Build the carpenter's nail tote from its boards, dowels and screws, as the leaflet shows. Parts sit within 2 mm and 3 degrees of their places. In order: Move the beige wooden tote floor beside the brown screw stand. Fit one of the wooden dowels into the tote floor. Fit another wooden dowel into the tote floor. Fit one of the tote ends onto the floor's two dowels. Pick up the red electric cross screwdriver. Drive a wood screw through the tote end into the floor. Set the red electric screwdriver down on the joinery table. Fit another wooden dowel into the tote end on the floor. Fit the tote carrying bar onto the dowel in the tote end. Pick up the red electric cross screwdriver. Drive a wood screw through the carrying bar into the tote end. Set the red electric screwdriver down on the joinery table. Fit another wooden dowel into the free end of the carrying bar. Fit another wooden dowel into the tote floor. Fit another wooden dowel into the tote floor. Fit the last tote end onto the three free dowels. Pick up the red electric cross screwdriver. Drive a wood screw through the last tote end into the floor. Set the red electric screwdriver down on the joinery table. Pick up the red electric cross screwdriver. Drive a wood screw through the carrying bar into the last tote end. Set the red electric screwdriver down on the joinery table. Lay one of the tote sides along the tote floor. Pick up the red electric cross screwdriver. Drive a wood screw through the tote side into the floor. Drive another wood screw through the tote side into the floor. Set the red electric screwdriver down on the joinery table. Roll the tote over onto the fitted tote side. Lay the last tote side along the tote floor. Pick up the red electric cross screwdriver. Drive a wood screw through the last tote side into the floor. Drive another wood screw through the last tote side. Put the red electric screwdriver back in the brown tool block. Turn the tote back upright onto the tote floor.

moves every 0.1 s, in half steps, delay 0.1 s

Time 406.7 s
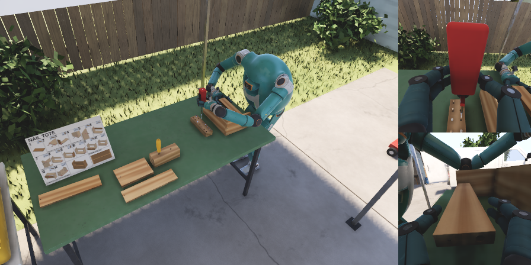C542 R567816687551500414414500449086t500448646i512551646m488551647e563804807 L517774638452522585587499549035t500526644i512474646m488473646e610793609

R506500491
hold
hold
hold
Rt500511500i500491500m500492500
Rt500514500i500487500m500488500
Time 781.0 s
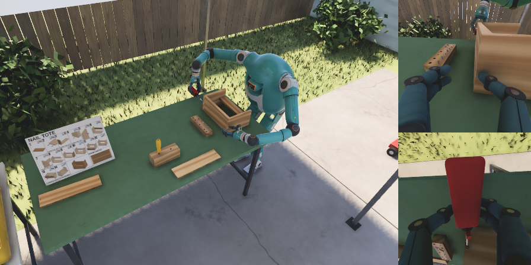C542 R504815719497597475584516552035t500476644i512528647m488528647e535767801 L565816608438526574577504564049t500534645i512467646m488467646e671793589

Lt500505502
Lt500505503
hold
hold
hold
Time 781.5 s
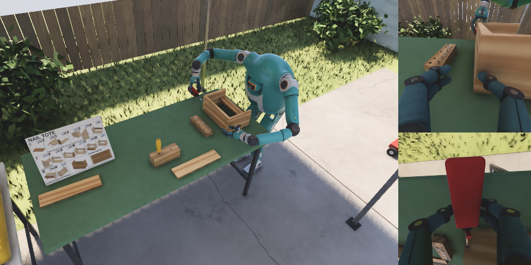C542 R504815718497597475584516552035t500476644i512528647m488528647e535767801 L565816608438526574577504564049t500533646i512467646m488467646e671793589

hold
hold
Lt500506501
hold
hold
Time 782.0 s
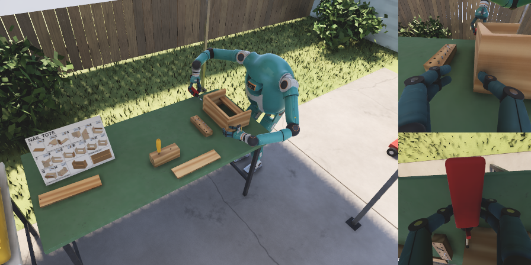C542 R504815718497597475584516552035t500476644i512528647m488528647e535767801 L565816608438526574577504564049t500534646i512467646m488467646e671793589

L488500520
hold
hold
hold
hold
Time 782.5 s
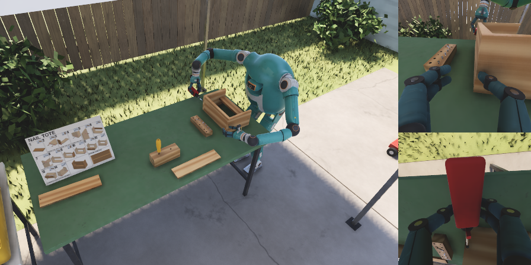C542 R504815718497597475584516552035t500476644i512528647m488528647e535767801 L565816608438526574577504564049t500534646i512467646m488467646e671793589

hold
hold
hold
Lt500505501
R512498488497500495500
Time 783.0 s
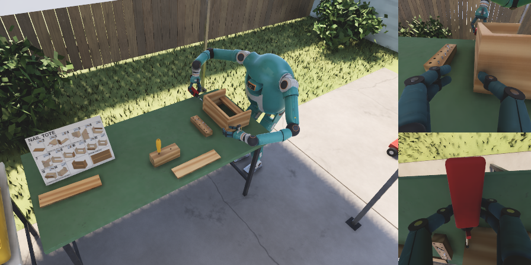C542 R504815718497597475584516552035t500476644i512528647m488528647e535767801 L565816608438526574577504564049t500534645i512467646m488467646e671793589

hold
hold
hold
hold
hold
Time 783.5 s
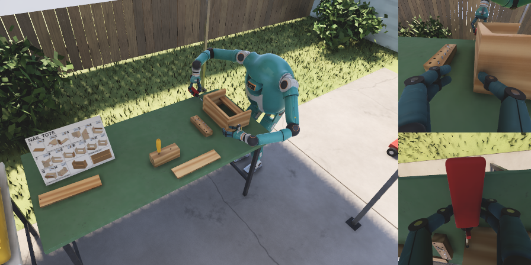C542 R504816718497597475584516552035t500476644i512528647m488528647e536767802 L565816608438526574577504564049t500534645i512467646m488467646e671793589

R513496486
hold
hold
hold
hold
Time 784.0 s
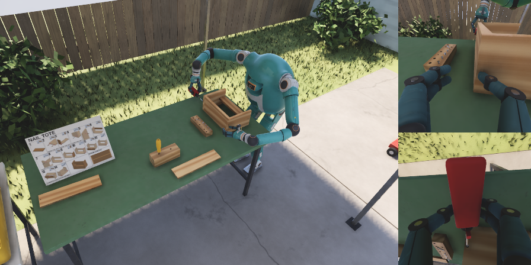C542 R504815718497597475584516551035t500476643i512528647m488528647e536767802 L565816608438526574577504564049t500534645i512467646m488467646e671793589

Lt500505502
hold
R511498484
hold
hold
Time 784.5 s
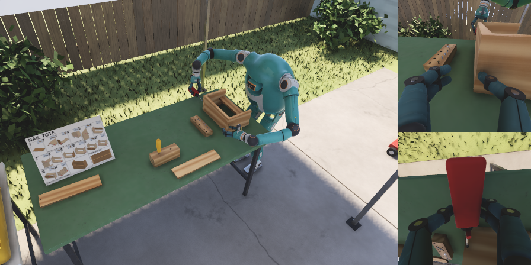C542 R504815718497597475584516551035t500476643i512528647m488528647e536767801 L565816608438526574577504564049t500533645i512467646m488467646e671793589

hold
hold
Lt500506502
Lt500506502
Lt500506503
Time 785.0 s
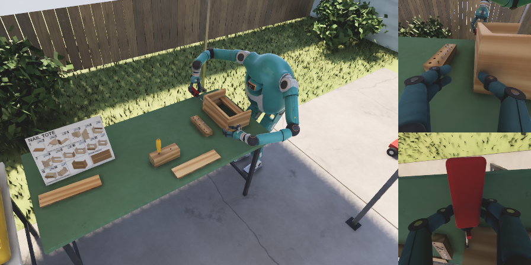C542 R504815718497597475584516551035t500476643i512528647m488528647e536767801 L565816608438526574577504564049t500533645i512467646m488467646e671793589

R513498484
hold
hold
hold
R513496484
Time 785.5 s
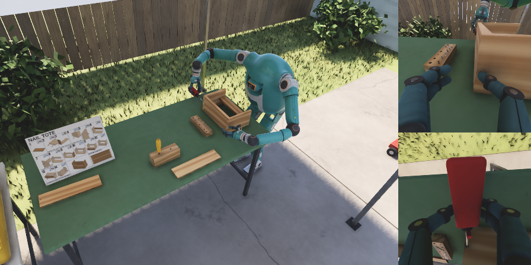C542 R504816718497597475584516551035t500477643i512528647m488528647e536767801 L565816608438526574577504564049t500533646i512467646m488467646e671793589

hold
Lt500506501
hold
hold
L488500520
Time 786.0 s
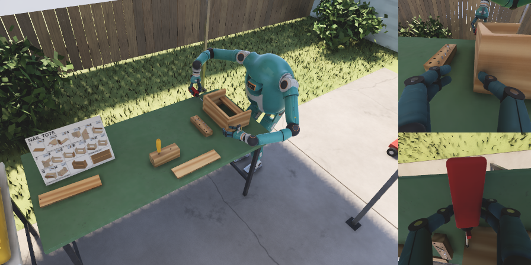C542 R505815718497597475584516551035t500477643i512528647m488528647e536767801 L565816608438526574577504564049t500534645i512467646m488467646e671793589

R513498482
hold
hold
hold
hold
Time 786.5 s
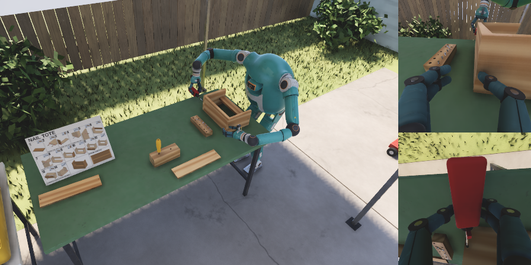C542 R505815718497597475584516551035t500477643i512528647m488529647e535767801 L565816608438526574577504564049t500533645i512467646m488467646e671793589

hold
hold
hold
hold
R513496482
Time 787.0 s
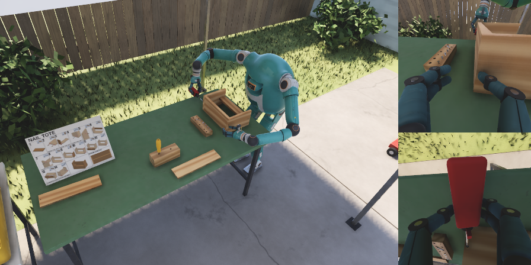C542 R505815718497597475584516551035t500477643i512528647m488529647e535767801 L565816608438526574577504564049t500534645i512467646m488467646e671793589

hold
hold
R513498482
hold
hold
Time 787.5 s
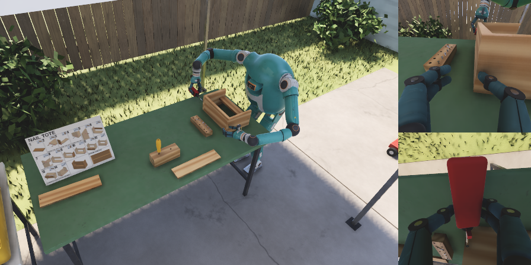C542 R505815718497597475584516551035t500477643i512529647m488529647e535768801 L565816608438526574577504564049t500533645i512467646m488467646e671793589

hold
hold
hold
hold
hold
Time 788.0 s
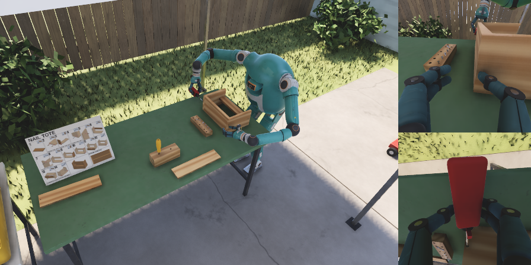C542 R505815717497597475584516551035t500477643i512529648m488529648e535768801 L565816608438526574577504564049t500533645i512467646m488467646e671793589

hold
hold
hold
hold
hold
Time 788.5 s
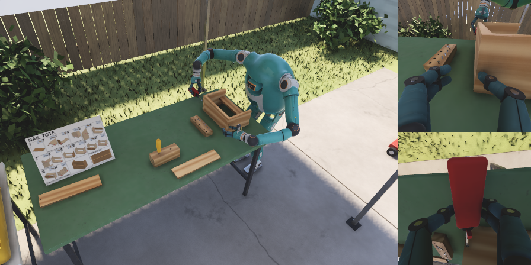C542 R505815717497597475584516551035t500477643i512529648m488529648e535768801 L565816608438526574577504564049t500533645i512467646m488467646e671793589

hold
hold
hold
hold
hold
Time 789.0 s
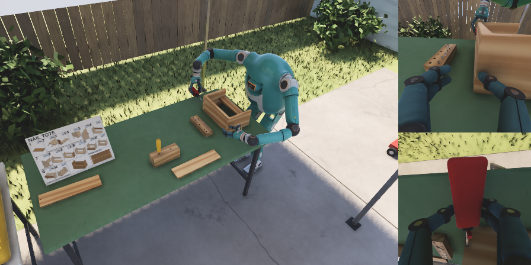C542 R505815717497597475584516551035t500477643i512529648m488529648e535768801 L565816608438526574577504564049t500533645i512467646m488467646e671793589

hold
hold
hold
hold
hold
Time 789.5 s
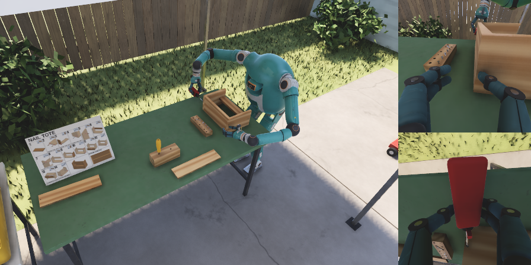C542 R505815717497597475584516551035t500477643i512529648m488529648e535768801 L565816608438526574577504564049t500533645i512467646m488467646e671793589

hold
R513498484
R513498484497498493500 L488500520
hold
R515498482 L486500522
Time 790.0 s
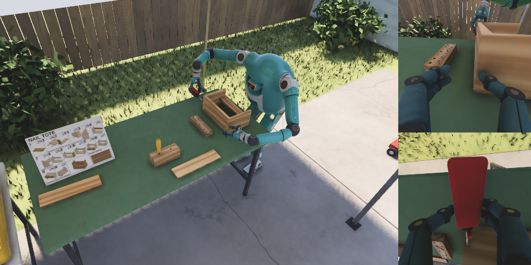C542 R505815717497597475584516552035t500477643i512529648m488529648e535768801 L565816608438526574577504564049t500533645i512467646m488467646e671793589

hold
Lt500507501
Lt500507502
R515496482
Lt500506502
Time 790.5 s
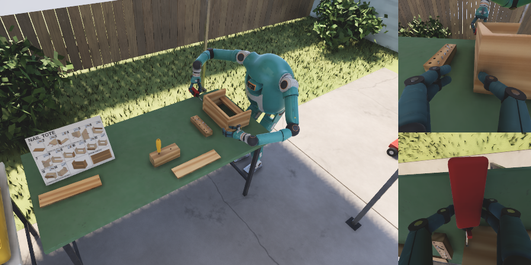C542 R505815717497597475584516551035t500477643i512529648m488529648e535768801 L565816608438526574577504564049t500534645i512467646m488467646e671793589

hold
R514498480
hold
hold
hold
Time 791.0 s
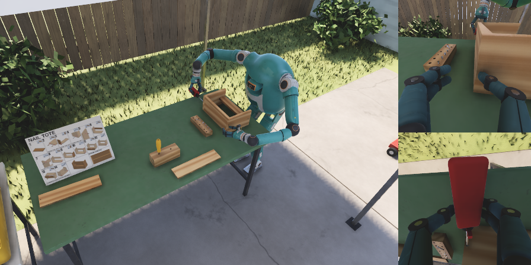C542 R505815717497597475584516551035t500478643i512529648m488529648e535768801 L565816608438526574577504564049t500534645i512467646m488467646e671793589

R515498482 Lt500506502
Lt500506503
hold
hold
R516498480
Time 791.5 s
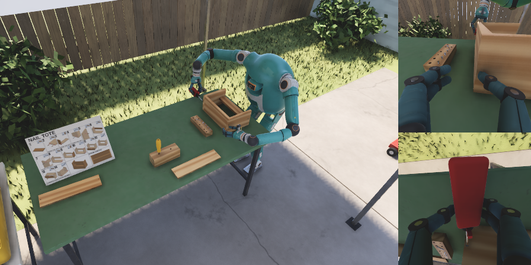C542 R505815717497597475584516551035t500478643i512529648m488529648e535768801 L565816608438526574577504564049t500533646i512467646m488467646e671793589

hold
L486500524
hold
hold
hold
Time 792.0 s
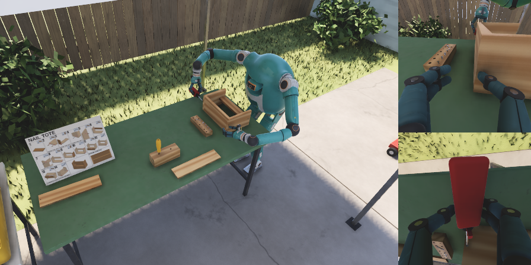C542 R505815717497597475584516551035t500478643i512529648m488529648e535768801 L565816608438526574577504563049t500533646i512467646m488467646e671793589

Lt500507502
hold
hold
hold
R515498482497496493500
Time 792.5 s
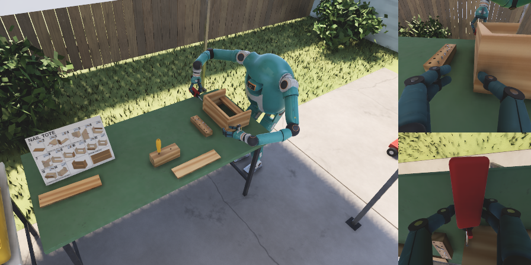C542 R505815717497597475584516551035t500478642i512530648m488530648e535768801 L565816608438526574577504563049t500533646i512467646m488467646e671793589

hold
Lt500507501
hold
hold
hold
hold
